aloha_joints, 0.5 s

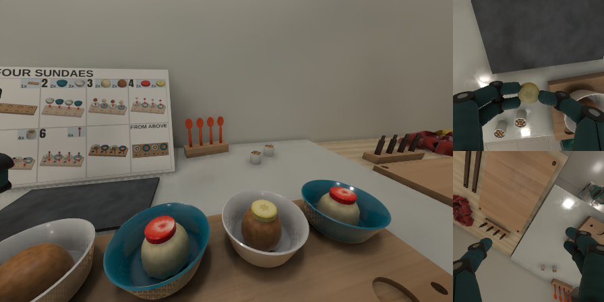R joints 62 135 -38 114 -62 89 70, 271 -503 346, 20 -17 -97, -47 85 -25, 112, tips 0 -65 145, 12 64 147, -12 63 147. L joints 89 73 -84 111 -84 77 -47, 426 249 95, 1 -1 -100, -22 -98 1, 23, tips 0 22 129, 12 -19 131, -12 -18 130. Torso joints 487. Base. Head -13 22. Camera 198 -21 222, 90 -21 -37, -23 -97 0
[1.561, 1.278, -1.458, 1.938, -1.466, 1.342, -0.814, 0.18, 0.000, 0.022, 0.129, 0.012, -0.019, 0.131, -0.012, -0.018, 0.130, 1.080, 2.350, -0.662, 1.988, -1.083, 1.560, 1.230, 0.89, 0.000, -0.065, 0.145, 0.012, 0.064, 0.147, -0.012, 0.063, 0.147, 0.487, 0.000, 0.000, 0.000, -0.230, 0.384]

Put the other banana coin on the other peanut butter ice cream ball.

[1.664, 1.146, -1.449, 2.201, -1.468, 1.352, -0.660, 0.07, 0.000, 0.017, 0.127, 0.012, -0.014, 0.129, -0.012, -0.013, 0.128, 1.089, 2.360, -0.663, 1.988, -1.077, 1.560, 1.224, 0.89, 0.000, -0.065, 0.145, 0.012, 0.064, 0.147, -0.012, 0.064, 0.147, 0.485, 0.000, 0.000, 0.000, -0.229, 0.384]
